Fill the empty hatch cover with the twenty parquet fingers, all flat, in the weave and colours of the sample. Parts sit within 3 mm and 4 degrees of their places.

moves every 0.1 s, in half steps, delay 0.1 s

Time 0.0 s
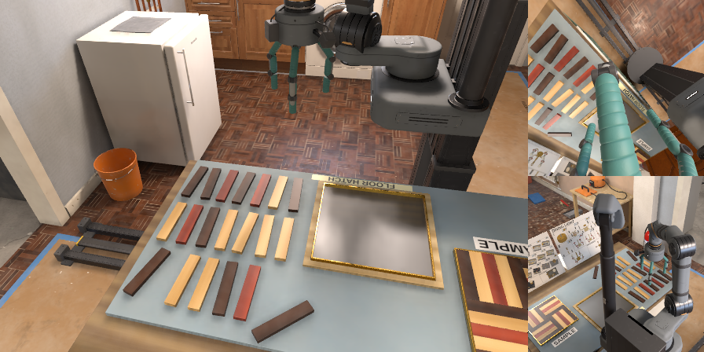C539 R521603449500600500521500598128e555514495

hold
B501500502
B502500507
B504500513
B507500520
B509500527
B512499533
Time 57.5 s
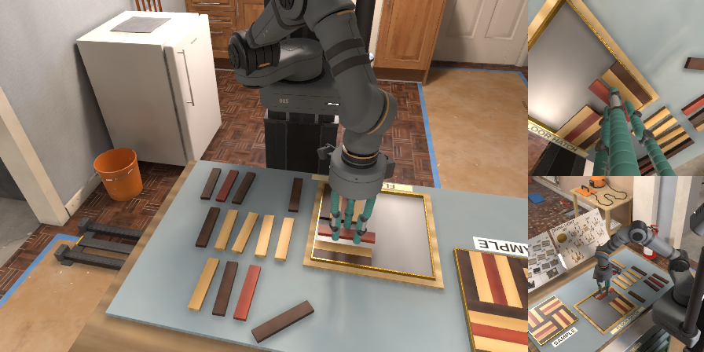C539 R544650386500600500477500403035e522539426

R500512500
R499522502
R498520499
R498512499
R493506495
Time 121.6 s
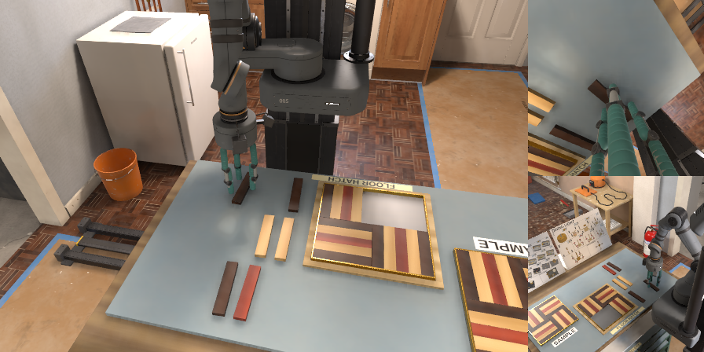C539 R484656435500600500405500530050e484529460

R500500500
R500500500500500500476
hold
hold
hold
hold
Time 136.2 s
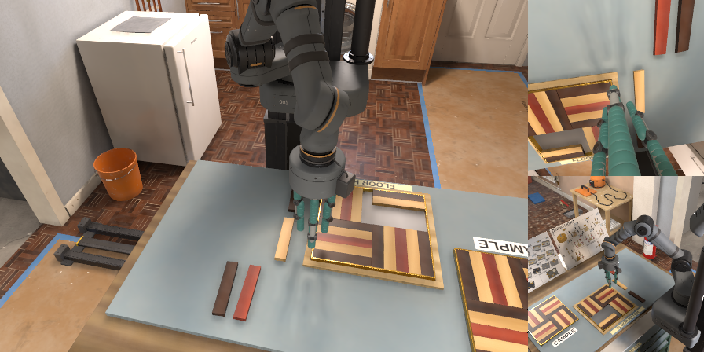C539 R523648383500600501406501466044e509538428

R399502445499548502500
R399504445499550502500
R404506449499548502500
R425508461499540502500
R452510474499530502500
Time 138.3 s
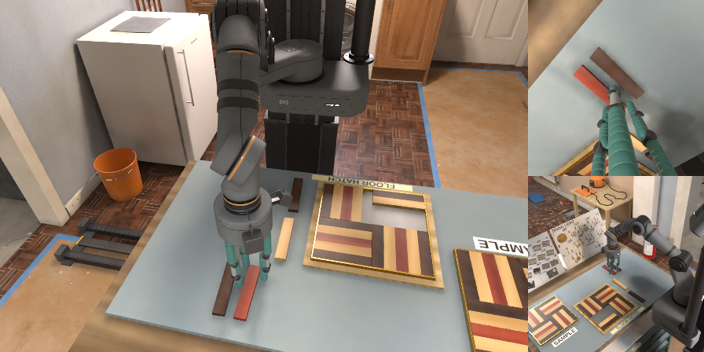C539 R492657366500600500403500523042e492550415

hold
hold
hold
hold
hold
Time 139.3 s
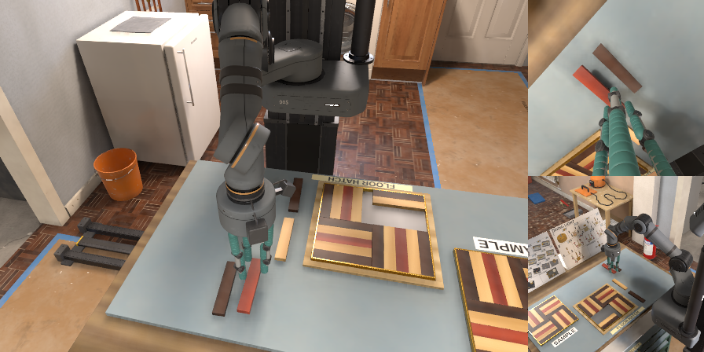C539 R495651367500600500402500518035e493546418

R595486553502448501500
R601492557503444499500
R602500556501442498500
R602502556501442498500
R600500556503444499500
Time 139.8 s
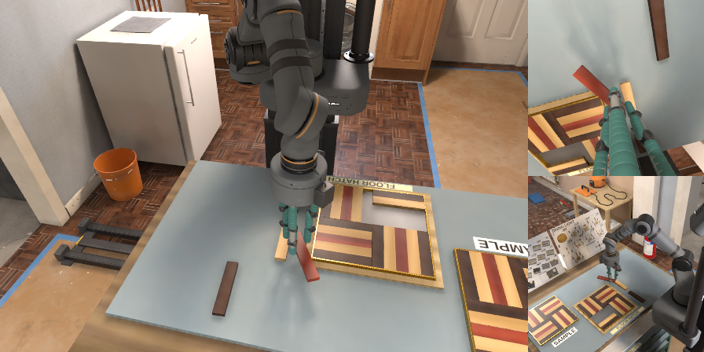C539 R520648381499600499405499470035e506538427

R600500556503444499500
R601500555503444499500
R601500555501444498500
R602500556501444498500
R601504557501444498500
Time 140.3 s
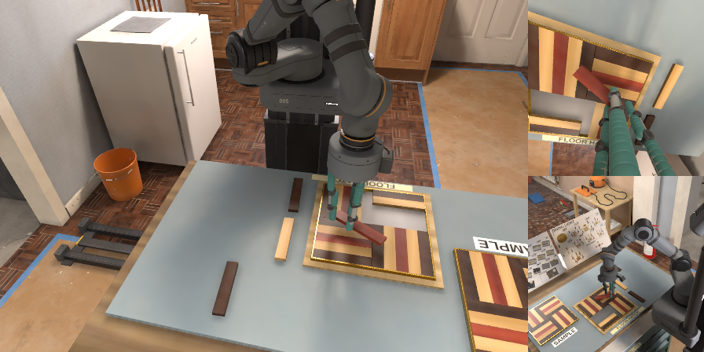C539 R547648397499600499434499425035e522535434

R596508554501446498500
R574512541502454501500
R548512526500466500500
R523508513501482498500
Re498506506
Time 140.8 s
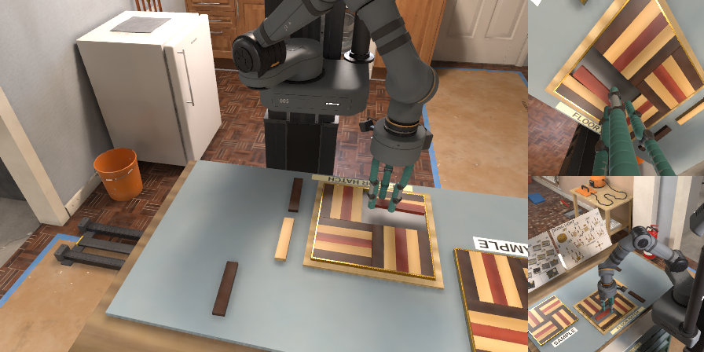C539 R570650410499600499475499403035e537536438

hold
hold
R499510497
R499520497
R501518498
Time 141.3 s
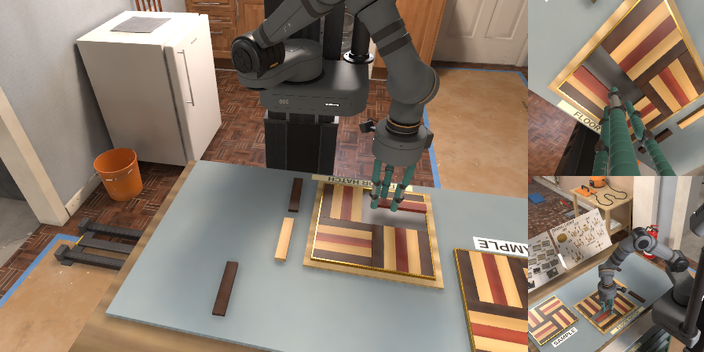C539 R570651410499600500477500403035e537537438

R503510499
R507504505
R512502508
hold
R506500502
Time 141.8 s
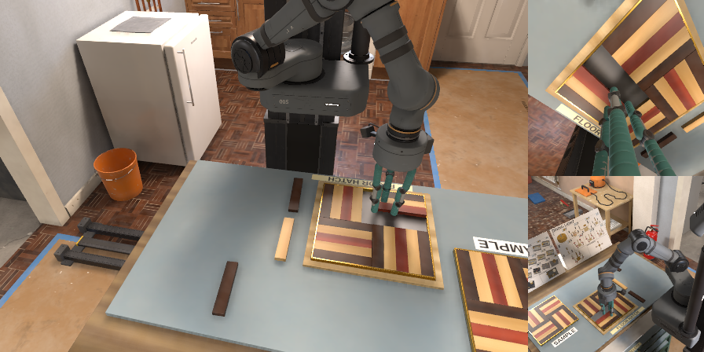C539 R571654411499600500477500403035e539539437

hold
hold
R504500501
R501500498501500498511
hold
hold
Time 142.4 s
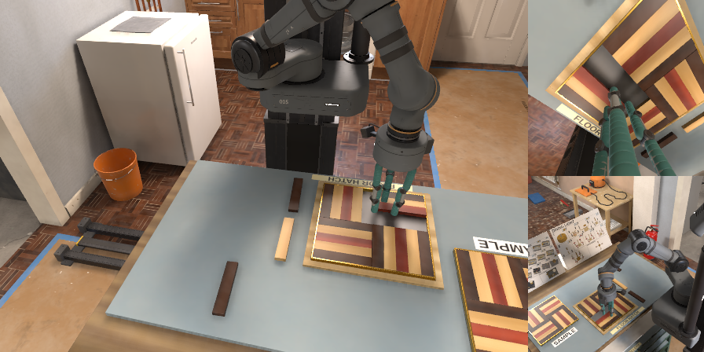C539 R571654411500600500477500403039e539539437

hold
R499498502500500500503
R497486501
R492472497500502500500
R476472493500516500500
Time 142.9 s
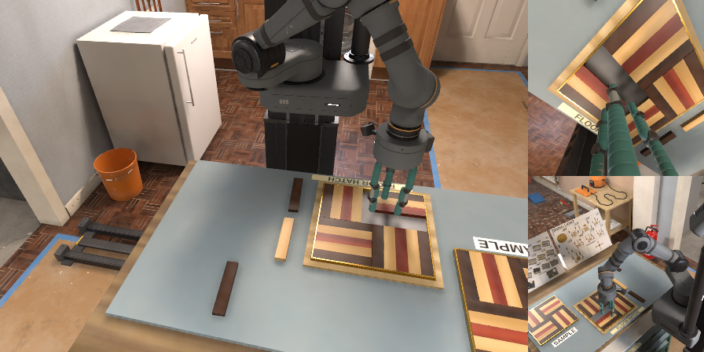C539 R571652411500600500477500403050e539538437

R456480487500532500500
R433486478500548500500
R414490473500560500500
R407496473500566500500
R408498471500566500500
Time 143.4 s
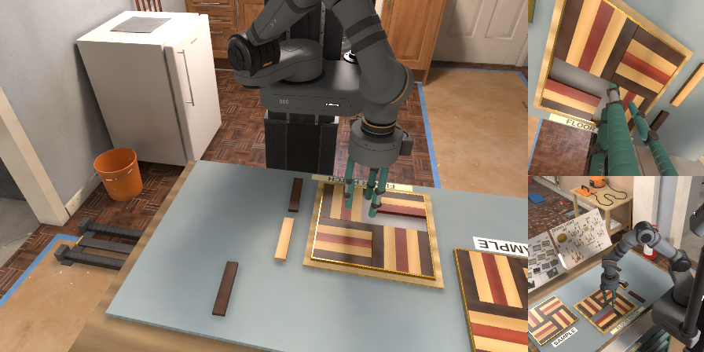C539 R554648405500600500440500420050e527534438

R408500471499564502500
R408500471499564502500
R408500471500564500500
R407500470500566500500
R408504471499566502500
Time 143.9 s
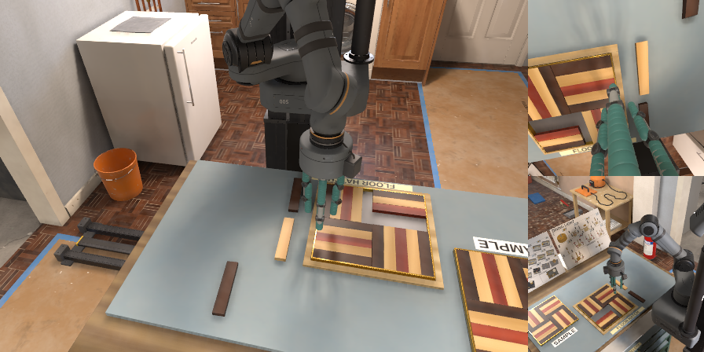C539 R529647397501600500404501471050e512533436

R412506473499562502500e451514490
R432508480499552502500e461518493
R456510487499540502500
R480506494499520502500
hold
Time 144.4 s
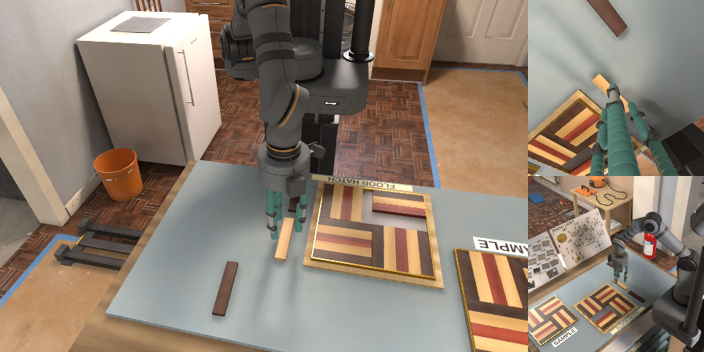C539 R510650391500600500402500520050e500536434

R501500498500500500500
hold
hold
R497516501
R495530504
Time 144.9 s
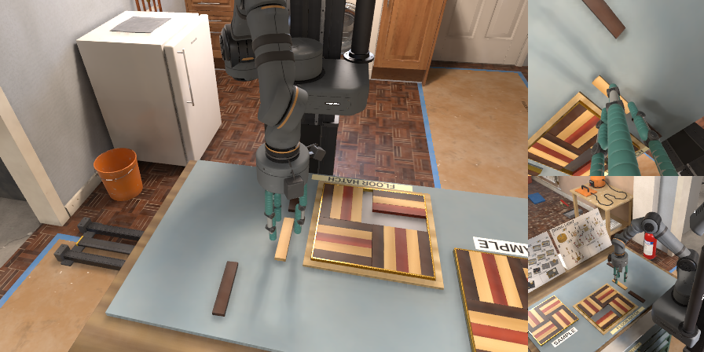C539 R510650391500600500402500521050e500536433

R495532504
R497524501
R500514500
hold
hold
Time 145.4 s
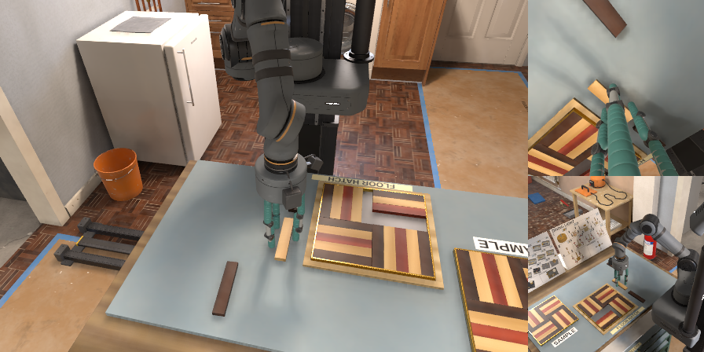C539 R509657391500600500402500521050e500540431

R500500500500500500476
hold
hold
hold
hold
hold
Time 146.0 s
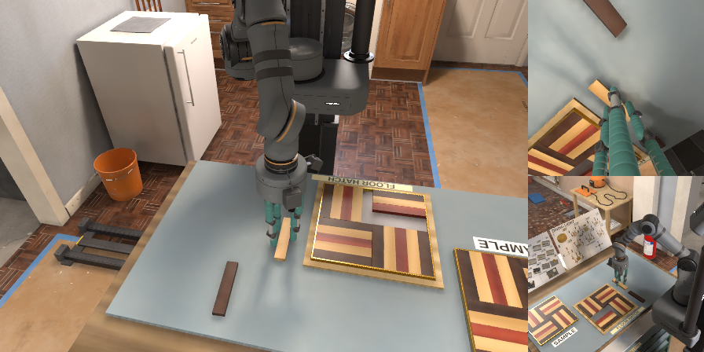C539 R509657391500600500402500521037e500540431

hold
hold
hold
hold
R503482499
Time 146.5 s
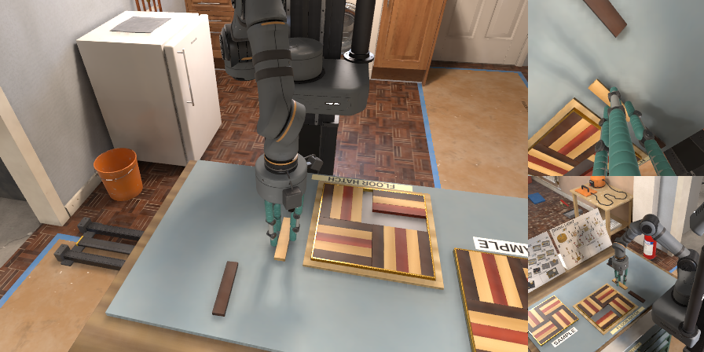C539 R509657391500600500402500521035e500540431

R509466501500498500500
R525464505500484500500
R548472508500468500500
R575480511500452500500
R595486514502438501500
